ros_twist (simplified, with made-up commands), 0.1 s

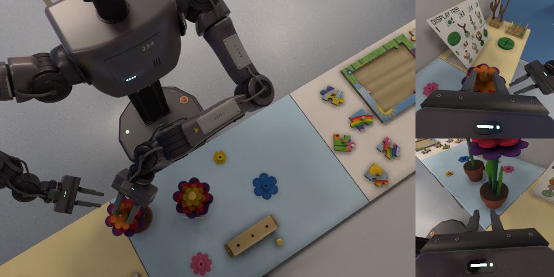R 343 -330 121, 53 62 -57, 76 -65 0, 24. L 446 -257 245, 37 -74 -56, -89 -45 0, 38. Base. Camera 594 -74 1127, -23 15 -96, 53 85 0

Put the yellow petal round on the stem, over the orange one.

right_twist: {linear: {x: 0.000, y: 0.000, z: 0.000}, angular: {x: 0.00, y: 0.00, z: 0.00}}
right_gripper: {position: 0.024}
left_twist: {linear: {x: -0.038, y: 0.072, z: 0.050}, angular: {x: 0.00, y: 0.00, z: 0.00}}
left_gripper: {position: 0.038}
cmd_vel: {linear: {x: 0.000, y: 0.000}, angular: {z: 0.00}}
